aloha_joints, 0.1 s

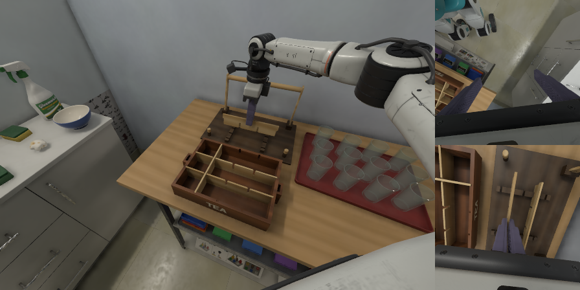R joints 96 30 -105 51 -79 84 -32, 614 -298 110, 0 0 -100, 78 -62 0, 4. L joints -5 124 28 114 -50 93 -144, 337 330 321, 0 0 -100, 0 100 0, 128. Torso joints 369. Base. Head -17 46. Camera 147 -24 519, 67 -21 -72, -30 -96 0
[-0.093, 2.172, 0.487, 1.993, -0.878, 1.615, -2.521, 1.00, 1.674, 0.529, -1.834, 0.899, -1.371, 1.462, -0.552, 0.03, 0.369, 0.000, 0.000, 0.000, -0.300, 0.798]

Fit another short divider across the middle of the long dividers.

[-0.092, 2.173, 0.488, 1.992, -0.876, 1.616, -2.521, 1.00, 1.706, 0.574, -1.830, 1.032, -1.379, 1.472, -0.606, 0.00, 0.369, 0.000, 0.000, 0.000, -0.297, 0.798]
